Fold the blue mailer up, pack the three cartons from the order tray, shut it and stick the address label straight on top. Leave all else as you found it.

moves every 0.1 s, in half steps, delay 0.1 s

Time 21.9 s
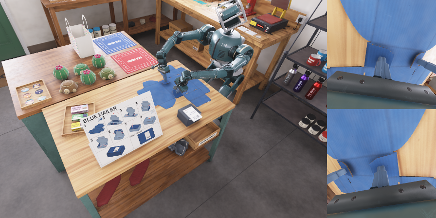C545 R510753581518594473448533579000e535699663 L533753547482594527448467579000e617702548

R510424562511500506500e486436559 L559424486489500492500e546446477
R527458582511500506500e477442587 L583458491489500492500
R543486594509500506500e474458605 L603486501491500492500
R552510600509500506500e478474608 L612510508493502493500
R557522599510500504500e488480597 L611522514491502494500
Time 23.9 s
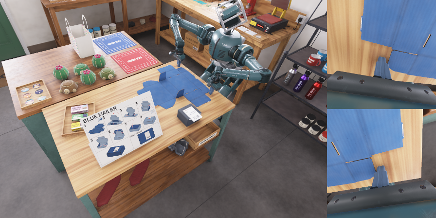C545 R540759640502600496446505584000e529685715 L599760551497600504445495583000e674698530

R511496480 L488498522
R506488487 L494488511
R506478491498498500500 L494480509
R508474489e505484495 L492474511
R509472483e506480491 L487472516
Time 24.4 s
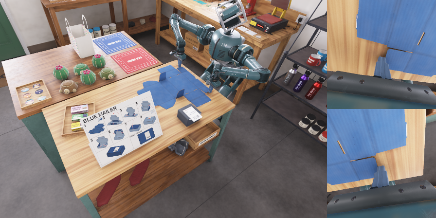C545 R542756638502600497446504584000e529684712 L598757553498600503445496583000e671697530

R512468478 L485468520
R517468472 L482468525
R517474472 L481474527
R501498496493500495500 L498500502508502503500
R482526525489500492500 L517528472511502506500
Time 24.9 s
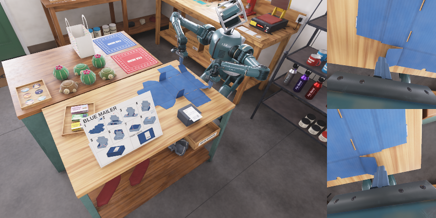C545 R544748635502600497446504584000e530679709 L596749556498600503445496583000e668693531

R479548529487500492500 L519550469511500508500
R489554514487500494500 L509554483511500510500
R503540496491498494500 L497540504509500506500e510512500
R511514482495500495500e498502489 L487514518508500503500e494498497
R514484476491500494500e501490494 L482486525509500508500e494494501
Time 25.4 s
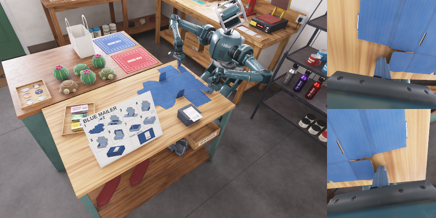C545 R541759638508599488446515583000e529688719 L599759552492599512446485583000e676699530

R514464476487500492500 L484466522512500510500
R519452471482500489500 L481452529518500513500
R524456463480500487500 L475454538520500511500
R528464456484500489500 L472464544517500509500
R528470456489500494500 L470470544509500508500
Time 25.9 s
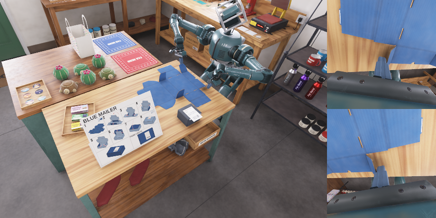C545 R546749631517595475448530580000e530686720 L594750560484595526448470580000e676698531

R530480456494500497500 L470480544505500505500
R530492456 L470490546
R530506454e499484447 L470504546
R530516452 L470516548e455488501
R527528458 L473528542e459490501
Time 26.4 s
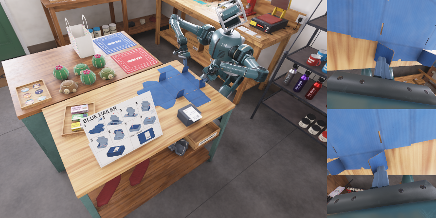C545 R554747619519594472448534579000e529683709 L586747572481594529449466579000e667696530

R522536467 L478536535e461504502
R516538478 L484538524e474510500
R511534486 L489536516
R505522493 L495522507
hold
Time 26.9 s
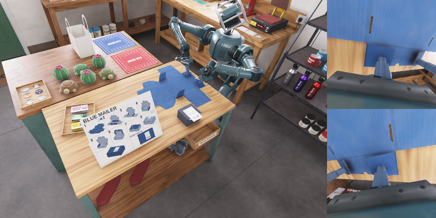C545 R559756612519594471448534578000e528685698 L581756579481594529449466579000e658696531

L500500500
hold
R498494500500500500540 L500496498500500500540
R493458507504500503540 L506458491496500497540
R484414513507500505540 L512414478493500495540
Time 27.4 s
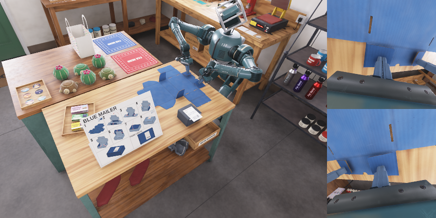C545 R559755612518594472448534579002e528685697 L581756579482594528448466579005e658696531

R472396520509500506540 L514396464491500494540
R457406525511500506534e516460525 L512406449489500492532e515460509
R430442533511500508500e509478530 L507442422489500492500e513474506
R404480541511500508500e500502535 L503478397489500492500
R392508543511500506500e495518532 L499506382489500492500
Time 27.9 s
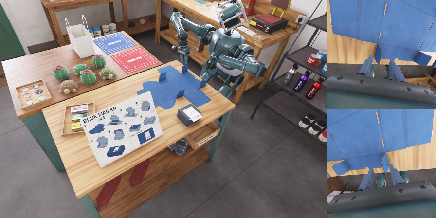C545 R546733619512597480447523581047e531676704 L584734564487597520447476581050e662688532

R392520541509500506500e494520525 L498520380489500494500
R394538537509500508500e491524515 L494538388489500494500
R399556532511498508500e489526502 L491556395489498492500
R408570527511500506500 L490572403491498494500
R419576523509500506500 L490580413491500494500
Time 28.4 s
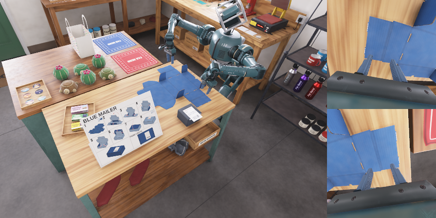C545 R517743630507599490445512583050e529682709 L582743534493599511445487583050e661691531

R449578514 L493580446
R481572505 L495574479496500499500
R498544500 L499548496
hold
R500506498
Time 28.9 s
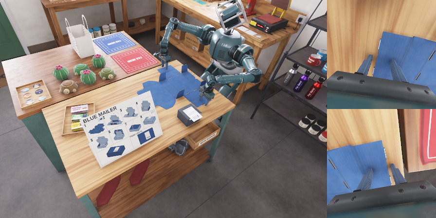C545 R509758632505600493445509583050e526690708 L581759524495600507445491583050e658698530

R500506498500500500500 L500506502
hold
R502506498 L499506504
R510504488 L491506515
R520504475e501492482 L483506530e486494502
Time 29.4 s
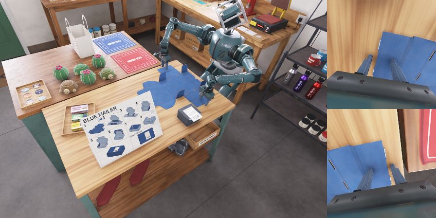C545 R509758632504600493445508583050e526690708 L581759524495600506445492583051e658698530

R520496477 L481498529
R510488488 L489490516
R510478489 L491480515
R510470488 L491472515
R513468484 L489470516
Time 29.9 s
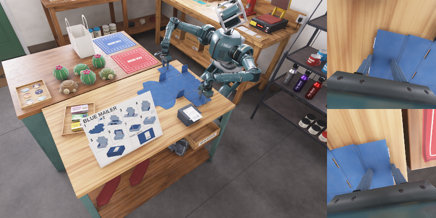C545 R510756630504600495445507583051e527688705 L580757527496600506444493583052e656696531

R513466482 L487468520
R516466478 L484466524
R516470478 L484472522
R502494500492500497500 L500496502507502505500
R486522524491500494500 L514522478509502508500
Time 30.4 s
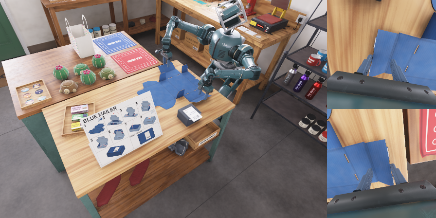C545 R512748628504600494445507583050e528685704 L578749529496600506445493583051e655693532

R484542526487500492500e495528540 L516542474511500508500
R492550513487500492500e495526528 L508552487513500508500e519520497
R505538495491500492500 L497538506511500506500e506510499
R513512480495500495500 L487512520505500505500e496506499
R516484478496500497500 L484486526504500503500
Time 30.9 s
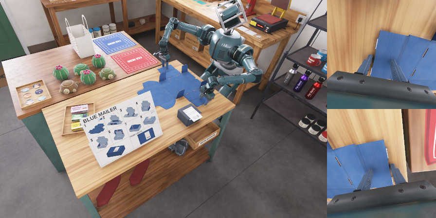C545 R510757631510598485446518582050e527691711 L580758526490598515446482582051e659698530

R516466478494500497486 L484468524506500503486
R518456475491498494500 L481456527509502508500
R521458471489498494471 L479458531511502508471
R526472464494498497500 L473472540506502503500
R519486469506500503480 L478486533495500495480
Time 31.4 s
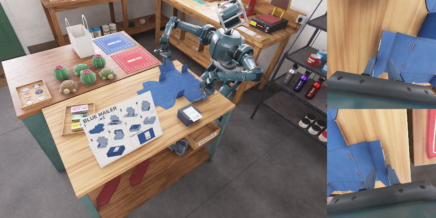C545 R513748627511598482446521582027e527689710 L578749530488598518446479581027e659696531

R514486476513500508500 L484486524487500492500
R514492478516500513500 L486494522484500489500
R513502482518500513500 L487502520482500489500
R511506486516500511500e508480453 L489506516484500489500
R508506491509500506500 L494506511491500494500
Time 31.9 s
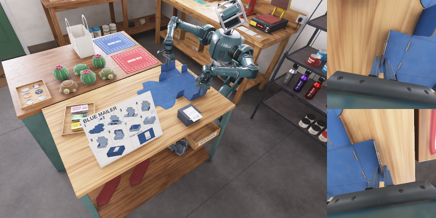C545 R516747621503600496445505583012e528684699 L574747536497600504445495583012e651692533

R503502496504500503500
hold
R500500498500500500488 L498500500500500500488
hold
hold
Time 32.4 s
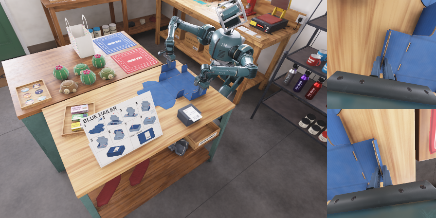C545 R517747620501600499445502584004e529682695 L573748537499600502445498583004e649691533

hold
R503496496 L497498504
R506474491500500500500 L494476509500500500500
R511448486502500500500 L491448517498500498500e486470512
R516438476 L484436526
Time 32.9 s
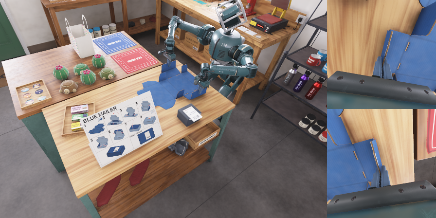C545 R517743620500600500445500584002e529681695 L573745537499600500445499583002e649690534

R519442469500500500500 L479442531
R525452460502500502500 L473452538498500500500
R530460454505500505500e523474447 L470460546494500497500
R535470449509500508500e529474434 L465470551489500494500
R535482449511500508500e532482428 L465480551487500492500
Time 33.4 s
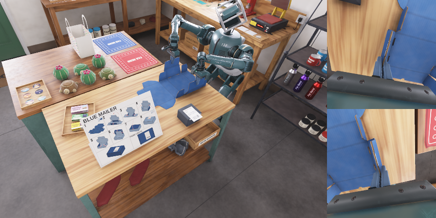C545 R524730610498600504445495584002e534675685 L566731547502600497445504583002e641683539

R524492463507500505500 L476492537491500494500
hold
hold
L500498500
R500500500498500500528 L500500498504500501528
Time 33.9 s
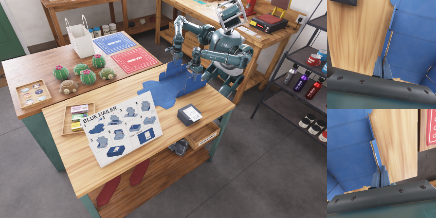C545 R528729604494599509445489583002e538673675 L563729553506599491445511583002e633679544

R492500511491500494500 L508502487511500506500
R483500528484500489495 L519500473516500511540
R472486556486500489500 L530478454512500510540
R473472579491500494500 L535454449505500505540e545490487
R515476580494500497500 L505454493502500500540e505478507
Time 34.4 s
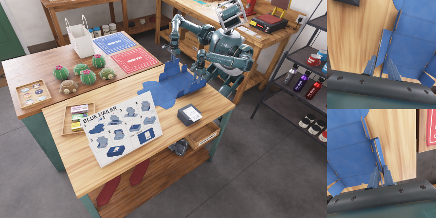C545 R523727613500600500445500584009e534674685 L567726546500600500445500583036e640681539

R570494566 L467470553500500498540e459478526
R596506557498500498500 L443496586500500500540e440486533
R603510552499500496500 L441520589500500500540e436496534
R607524540499500496500 L443540586500500500532e436508532
R603542527 L446556578e441516529
